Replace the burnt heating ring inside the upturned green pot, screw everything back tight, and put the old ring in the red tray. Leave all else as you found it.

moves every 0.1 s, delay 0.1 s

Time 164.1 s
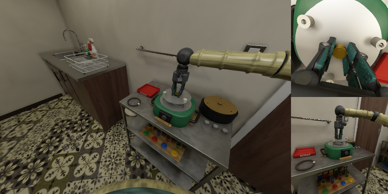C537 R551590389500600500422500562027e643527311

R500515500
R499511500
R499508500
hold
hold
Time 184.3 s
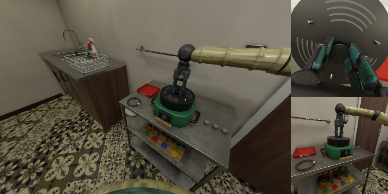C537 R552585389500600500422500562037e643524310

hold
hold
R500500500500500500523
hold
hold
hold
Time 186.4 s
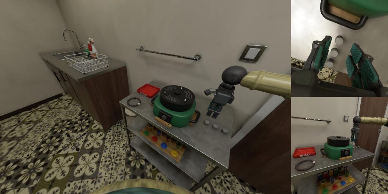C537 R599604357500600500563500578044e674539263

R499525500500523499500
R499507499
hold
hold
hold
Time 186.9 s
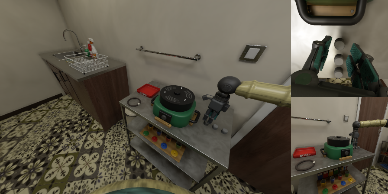C537 R599613357500600500581500558044e674542264

hold
R499499500
hold
hold
R499500500
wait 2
R499513500500507500500
R499526500500513500500
R500526500500510500500
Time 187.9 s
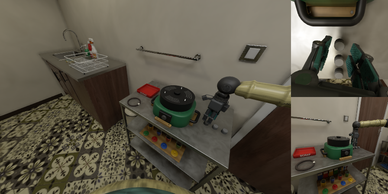C537 R599617357500600500585500553044e674543265

R500518500501504500460
R499508500501501500460
R499502500500500500460
hold
hold
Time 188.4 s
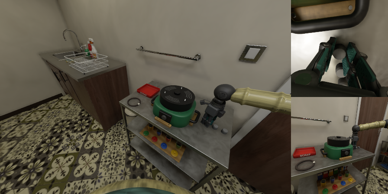C537 R599624357500600500588500547026e675544266

hold
R500485500
R500470500500497500500
R499460500500480500500
R498458500500461500500e499493496
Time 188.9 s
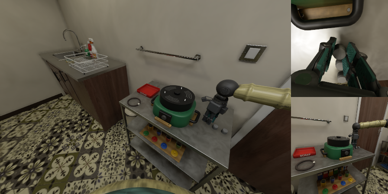C537 R599613357500600500581500558026e674541264

R497459501500452500500e498494499
R495461501500450500500e497492501
R491463503500450500500e495489506
R487463505500448499500e493488511
R482465507499447499500
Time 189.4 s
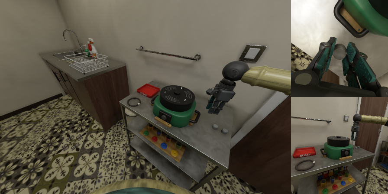C537 R596594358500600501511499599026e673538264

R476469509499447500500
R470474511500446500500
R465480512500444500500
R462486513500443500500e483492533
R460492514500443501500
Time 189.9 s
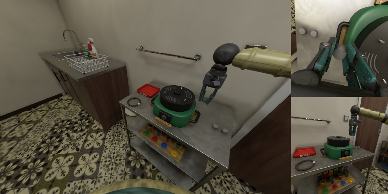C537 R581579363501600500421501561026e666529276

R459496515500442501500
R458499516500442500500
R459501515500443500500
R462501514500443501500
R471501510500452501500e484507527
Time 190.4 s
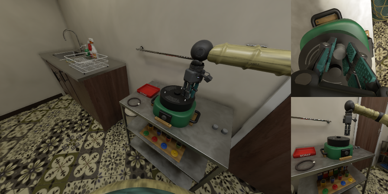C537 R559578372501600500410500457026e655527296

R485500505501475500500e492506514
R496500501501492500500
hold
hold
hold
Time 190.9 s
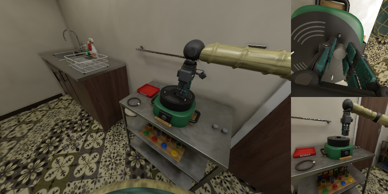C537 R553578374500600501429501429026e650529303

hold
hold
R500500500
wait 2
R511502493
R520503488
R516504491
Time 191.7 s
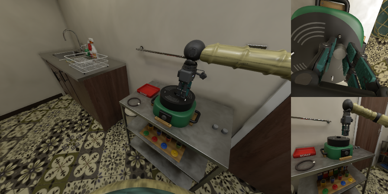C537 R555579372501600500429501430026e652530301

R505506497
R498506501499500500500
R499504500
R500504499
R500504500
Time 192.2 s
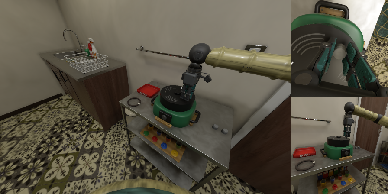C537 R559581370500600500429500430026e655532298

R499504500
R499503500
hold
hold
hold
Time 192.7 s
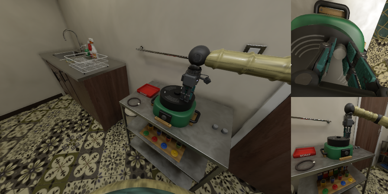C537 R559583370500600500429500430026e655533298

R500502499
R500504500500504500500
R500503500500522500500
R499502500500542500500
R499502500500552500500
R499502500500554500500
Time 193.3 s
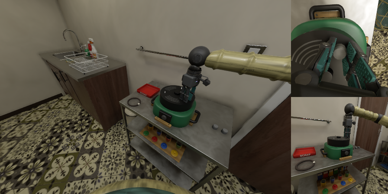C537 R559584370500600500410500455026e655531298

R499503500500553500500e497490497
R499503500500554500500
R499503500500554500500
R499503500500553500500
R499503500500553500500
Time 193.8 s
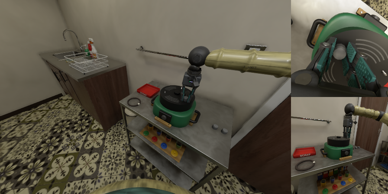C537 R559584370500600500420500560026e653522295

R499503500500553500500e495488497
R499503500500554500500
R499503500500554500500
R499503500500554500500
R499503500500554500500
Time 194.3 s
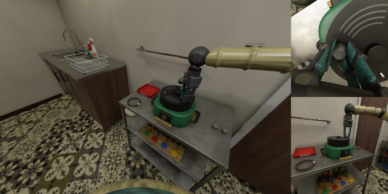C537 R559584370500600500496500600026e651516293

R499503500500554500500
R499503500500553500500e492485496
R499503500500553500500
R499503500500554500500
R499503500500554500500
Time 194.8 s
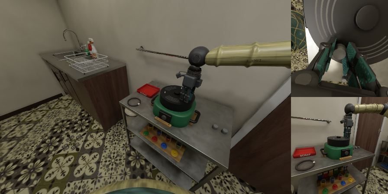C537 R559584370500600500582500557026e646507290

R499503500500554500500
R499503500500556500500
R499503501500556500500
R499503501500556500500
R499503501500556500500e481477493
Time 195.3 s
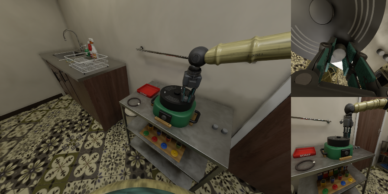C537 R559584371500600500592500460026e638494286

R499503501500557500500
R499502500500557500500
R499502500500556500500
R499502500500556500500
R499502501500556500500
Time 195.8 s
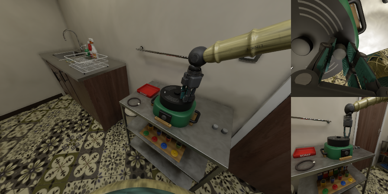C537 R559584370500600500510500401026e626480281

R499502501500556500500
R499502501500550500518
R499502501500531500500
R499502501500511500500
hold
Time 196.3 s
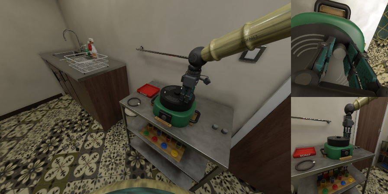C537 R559585371500600500430500429040e608468278

hold
hold
hold
hold
R500500499500477500500
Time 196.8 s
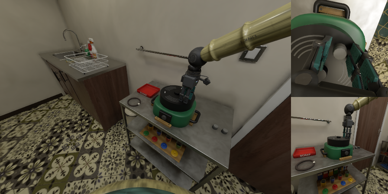C537 R559585371500600500429500430044e608467278

R500500499500454500500
R502501500500445500500
R500501500500445500500
R498500500500445500500
R499499500500444500500
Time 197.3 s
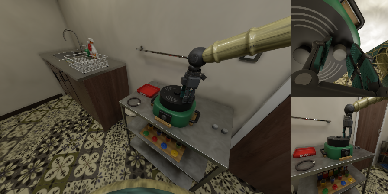C537 R559585370500600500507500400044e623478281

R501500500500445500500
R500501500500445500500
R499500500500445500500
R499500500499445500500
R500500500499445500500
